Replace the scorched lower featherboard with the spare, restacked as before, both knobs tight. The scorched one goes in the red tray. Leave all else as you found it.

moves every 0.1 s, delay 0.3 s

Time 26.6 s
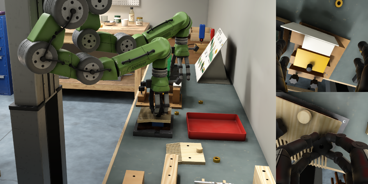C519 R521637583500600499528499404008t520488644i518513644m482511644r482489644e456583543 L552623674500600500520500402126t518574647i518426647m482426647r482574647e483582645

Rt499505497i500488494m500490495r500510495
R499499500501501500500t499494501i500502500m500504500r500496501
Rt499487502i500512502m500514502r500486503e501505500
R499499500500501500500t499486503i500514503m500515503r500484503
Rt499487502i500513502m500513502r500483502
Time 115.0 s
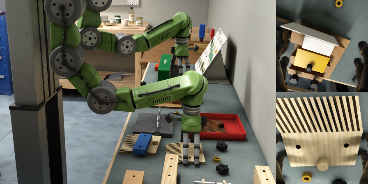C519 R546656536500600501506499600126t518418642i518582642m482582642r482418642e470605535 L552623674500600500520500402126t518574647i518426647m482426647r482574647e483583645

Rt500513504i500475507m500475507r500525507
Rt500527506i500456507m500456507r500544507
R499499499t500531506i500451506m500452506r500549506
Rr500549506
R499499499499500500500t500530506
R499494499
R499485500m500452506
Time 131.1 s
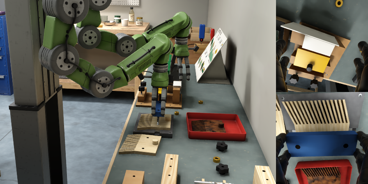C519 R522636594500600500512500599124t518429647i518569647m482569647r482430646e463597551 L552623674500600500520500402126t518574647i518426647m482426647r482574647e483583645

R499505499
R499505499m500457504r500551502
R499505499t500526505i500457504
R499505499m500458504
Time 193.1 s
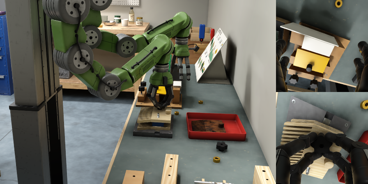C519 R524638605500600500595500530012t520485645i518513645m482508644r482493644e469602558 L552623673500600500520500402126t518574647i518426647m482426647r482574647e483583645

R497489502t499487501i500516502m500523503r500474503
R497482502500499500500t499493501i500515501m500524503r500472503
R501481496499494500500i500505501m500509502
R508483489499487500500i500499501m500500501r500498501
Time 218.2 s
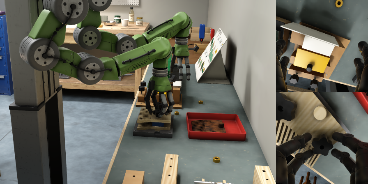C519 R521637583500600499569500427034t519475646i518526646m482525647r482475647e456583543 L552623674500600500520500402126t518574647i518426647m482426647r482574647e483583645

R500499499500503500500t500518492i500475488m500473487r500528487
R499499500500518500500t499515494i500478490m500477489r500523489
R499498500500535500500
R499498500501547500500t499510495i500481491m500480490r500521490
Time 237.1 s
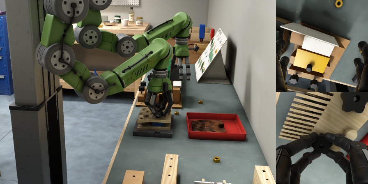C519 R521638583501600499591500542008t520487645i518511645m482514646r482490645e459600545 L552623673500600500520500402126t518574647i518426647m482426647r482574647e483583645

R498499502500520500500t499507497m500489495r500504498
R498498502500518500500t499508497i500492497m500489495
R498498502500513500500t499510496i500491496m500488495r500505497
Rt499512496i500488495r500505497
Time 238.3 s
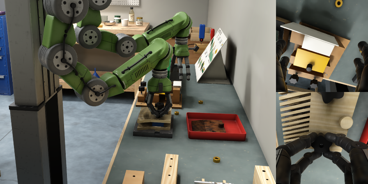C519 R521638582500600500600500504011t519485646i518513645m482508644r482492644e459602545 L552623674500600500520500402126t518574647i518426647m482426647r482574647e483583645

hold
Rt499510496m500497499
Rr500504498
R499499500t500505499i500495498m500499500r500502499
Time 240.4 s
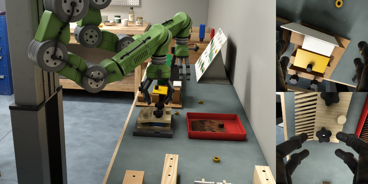C519 R519623583500600500600500505050t518467647i518534646m482533646r482466646e459590545 L552623674500600500520500402126t518574647i518426647m482426647r482574647e483583645

R496491499
hold
hold
hold
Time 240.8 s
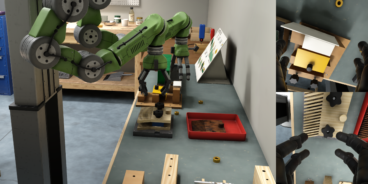C519 R516615584500600499600500505050t518467647i518533646m482533646r482466646e456581544 L551623674500600500520500402126t518574647i518426647m482426647r482574647e483583645

hold
hold
hold
hold
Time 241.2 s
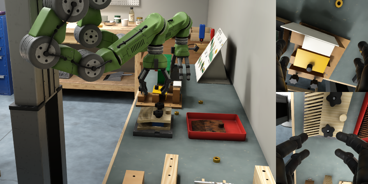C519 R516615584500600499600500505050t518467647i518533646m482533646r482466646e456580544 L552623674500600500520500402126t518574647i518426647m482426647r482574647e483583645

hold
hold
hold
hold
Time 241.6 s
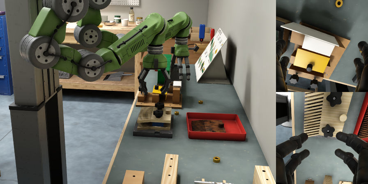C519 R516615584500600499600500505050t518467647i518533646m482533646r482466646e456580544 L552623674500600500520500402126t518574647i518426647m482426647r482574647e483583645

hold
hold
hold
hold
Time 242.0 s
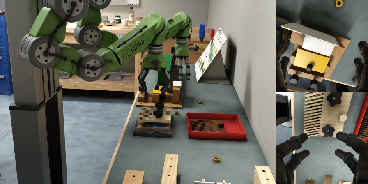C519 R516615584500600499600500505050t518467647i518533646m482533646r482466646e456580544 L552623674500600500520500402126t518574647i518426647m482426647r482574647e483583645

done
